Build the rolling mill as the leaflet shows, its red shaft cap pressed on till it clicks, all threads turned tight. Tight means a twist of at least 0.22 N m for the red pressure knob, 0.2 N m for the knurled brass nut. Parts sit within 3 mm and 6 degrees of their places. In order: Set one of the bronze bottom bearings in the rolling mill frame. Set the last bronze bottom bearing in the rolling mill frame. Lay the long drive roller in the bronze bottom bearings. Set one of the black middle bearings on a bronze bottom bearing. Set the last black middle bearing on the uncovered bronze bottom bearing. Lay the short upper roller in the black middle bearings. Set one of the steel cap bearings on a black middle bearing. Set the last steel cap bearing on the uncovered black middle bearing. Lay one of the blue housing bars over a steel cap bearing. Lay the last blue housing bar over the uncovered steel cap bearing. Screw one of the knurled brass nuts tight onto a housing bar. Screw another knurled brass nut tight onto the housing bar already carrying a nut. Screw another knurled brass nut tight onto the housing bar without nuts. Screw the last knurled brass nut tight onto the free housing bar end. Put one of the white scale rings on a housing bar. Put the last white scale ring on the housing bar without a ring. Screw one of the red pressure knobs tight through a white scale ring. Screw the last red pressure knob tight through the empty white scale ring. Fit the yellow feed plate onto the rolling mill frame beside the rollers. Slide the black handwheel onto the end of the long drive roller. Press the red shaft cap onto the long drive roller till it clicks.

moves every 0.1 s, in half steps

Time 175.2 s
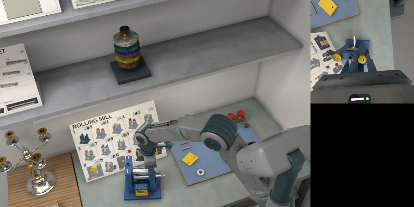C543 R475813477500600500514500401024e537710433

hold
hold
R498500500500500500510
R500502500500500500506
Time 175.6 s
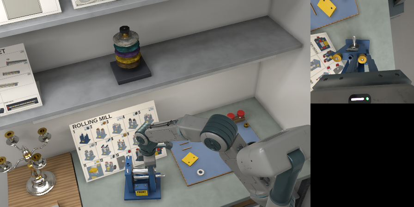C543 R474813477500600500511500401033e537710433

hold
hold
R500500500500492500500
R500500500500454500500
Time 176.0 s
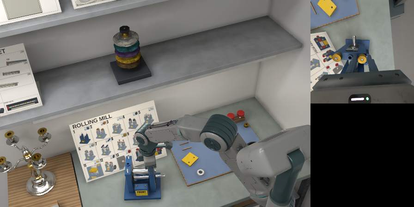C543 R474813477500600500516500401030e537710433

R500500500500412500500
R502498500500386500500
R502498500500382500500
R500500500500382500500
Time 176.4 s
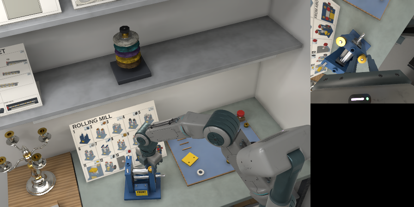C543 R475813477500600501580501440030e539709438

R500500500498382500500
R500500500498382498500
R500500500498382498500
R500500500500382500500
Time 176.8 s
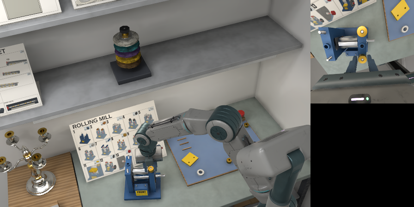C543 R475813477500600500598500518030e542710443

R500500500500382500500
R502500500500382500500
R500500500498382500500
R500500500498382498500
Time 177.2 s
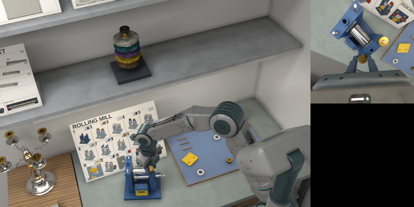C543 R475813477500600501562500578030e545710448

R500500500500382498500
R500500500500382500500
R502500500498382500500
R502500500498382500500e519512538
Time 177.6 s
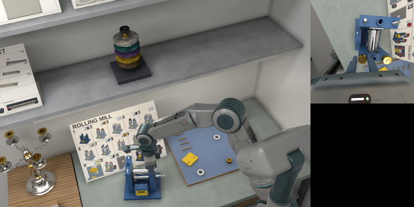C543 R475813477500600500475500597030e548712454

R500500500500382500500
R500498500500382500500
R500500500500382498500
R500500500500382500500
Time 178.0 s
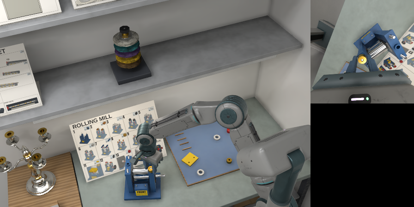C543 R475813477500600501412500548030e551714461

R500500500500382500500
R502500500500382500500
R500500500500382498500
R500500500498382498500
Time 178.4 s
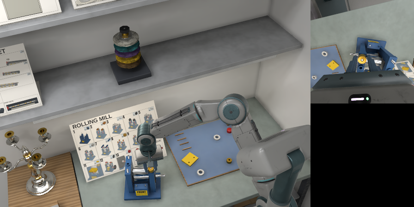C543 R475813477500600501405500468030e554718468

R500500500498390500469
R500500500500428500500
R500500500500470500500
hold
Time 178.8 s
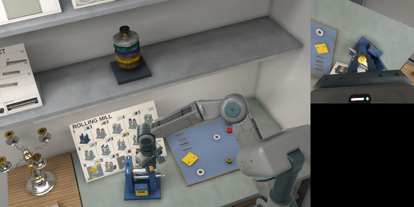C543 R475813477500600501427501432025e556721473

hold
hold
R500500500500508500500
R500500500500546502500e498494491
R500500500500588502500
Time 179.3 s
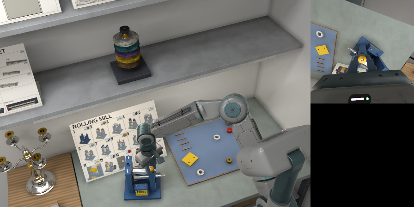C543 R475813477500600500424501435025e556721472

R500500498500612500500
R500500498500618500500
R500500498502618500500
R500500498502618500500
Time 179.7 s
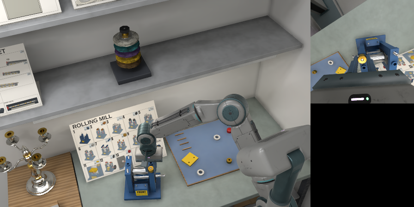C543 R475813477500600500401500516025e553716465

R500502498500618500500
R498502498500618502500
R498502500500618500500
R500502500500618500500
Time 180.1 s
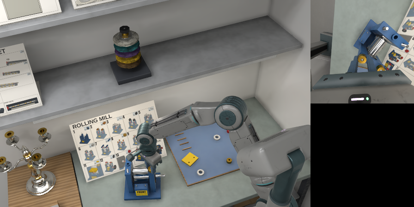C543 R475813477500600500444500583025e550713458

R500502500502618500500
R498502500502618500500
R498502500502618500500
R498502500502618500500
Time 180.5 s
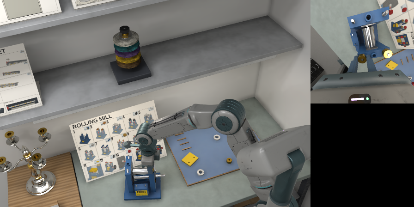C543 R475813477500600500523500597025e547711451

R498502500502618500500
R498502500502618500500
R500502500502618500500
R500502500502620500500
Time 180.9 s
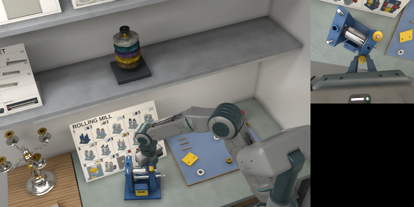C543 R475813477500600500581500558025e544710446

R500502500502620500500
R500502500502618500500
R500502500502618500500e490498480
R500502500502618502500
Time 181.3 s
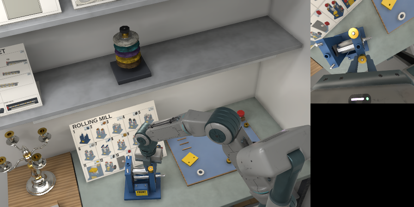C543 R475813477500600500595500470025e541710440

R500502500502618502500
R500502500500618500500
R500502500500618500500
R500500500502610500500
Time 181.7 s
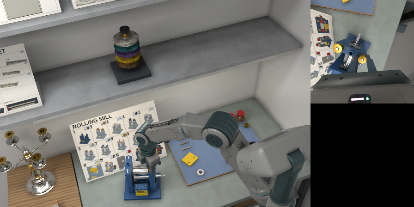C543 R475813477500600500552500414025e538710436

R500500500502572500500
R500500500502530500500
hold
hold
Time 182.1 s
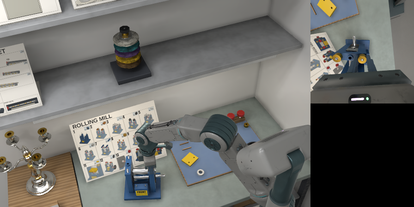C543 R475813477500600500512500401025e537710433

R500500500500500500510
R500500500500500500506
hold
hold
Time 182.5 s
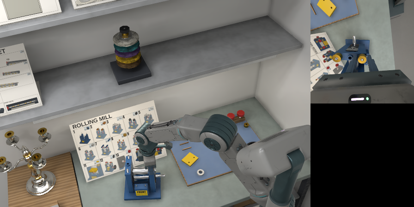C543 R475814477500600500512500401031e537710434

R500500500500492500500
R500500500500454500500
R500500500500412500500
R502500500500388500500
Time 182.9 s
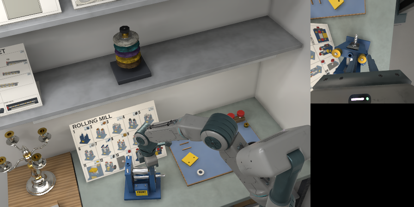C543 R474814477500600500531500405031e538710435

R502500500500382500500
R500500500500382500500
R500500500498382500500
R500500500498382500500
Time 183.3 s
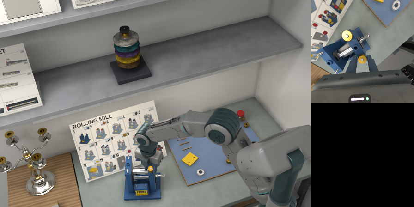C543 R475814477500600501594501467031e541710440

R502500500498382500500
R500498500500382500500
R500500500500382498500
R500500500500382498500
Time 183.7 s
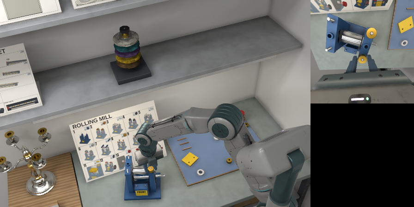C543 R475813477500600501588500547031e544710446

R500500500498382500500
R500500500498382500500
R502500500500382500500
R500500500500382500500
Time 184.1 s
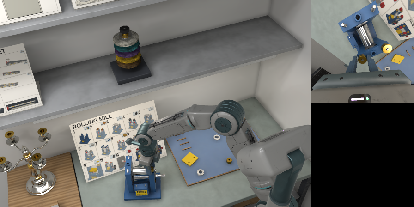C543 R475814477500600500526500597031e547711451

R500500500500382500500
R500500500500382498500
R500500500500382498500
R500500500498382500500e519516538
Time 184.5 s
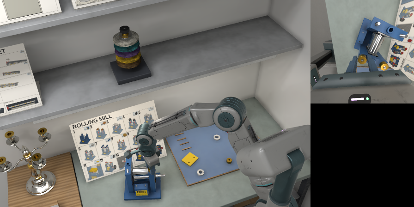C543 R475814477500600501456499590031e549713457

R502500500498382500500
R502500502500382500500
R500498500500382500500
R500500498500382500500
